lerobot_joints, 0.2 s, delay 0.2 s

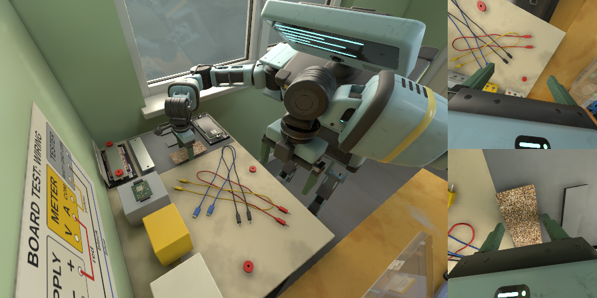R joints 102 61 -71 105 -97 96 49, 495 -345 23, -1 0 -100, -11 -99 0, 79. L joints 147 23 -92 96 -64 96 -107, 469 74 233, 0 0 -100, 0 100 0, 110. Torso joints 362. Base. Camera 781 206 606, -48 -54 -69, -74 67 0
{"right_j1.pos": 102.4, "right_j2.pos": 61.1, "right_j3.pos": -70.5, "right_j4.pos": 105.4, "right_j5.pos": -96.8, "right_j6.pos": 96.2, "right_j7.pos": 49.1, "right_grip.pos": 72, "left_j1.pos": 147.3, "left_j2.pos": 23.4, "left_j3.pos": -91.8, "left_j4.pos": 95.6, "left_j5.pos": -64.4, "left_j6.pos": 96.3, "left_j7.pos": -106.7, "left_grip.pos": 100, "t1.pos": 362.4, "forward.pos": 0.0, "left.pos": 0.0, "turn_left.pos": 0.0}

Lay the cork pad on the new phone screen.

{"right_j1.pos": 101.9, "right_j2.pos": 61.2, "right_j3.pos": -70.7, "right_j4.pos": 105.3, "right_j5.pos": -97.2, "right_j6.pos": 95.7, "right_j7.pos": 48.8, "right_grip.pos": 72, "left_j1.pos": 147.3, "left_j2.pos": 23.4, "left_j3.pos": -91.8, "left_j4.pos": 95.6, "left_j5.pos": -64.4, "left_j6.pos": 96.3, "left_j7.pos": -106.7, "left_grip.pos": 100, "t1.pos": 362.5, "forward.pos": 0.0, "left.pos": -0.1, "turn_left.pos": 0.0}
